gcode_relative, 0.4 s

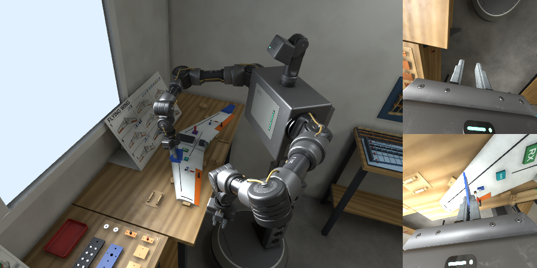R 497 -182 137, -18 21 -96, -64 -77 -5, 3. L 403 290 171, 1 0 -100, -83 56 -1, 26. Base. Camera 672 842 1116, -23 -75 -62, -96 26 4

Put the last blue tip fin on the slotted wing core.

T1 G91 G1 X-0.6 Y88.9 Z-5.8 A-4.2 B-2.5 C2.5 S0.2
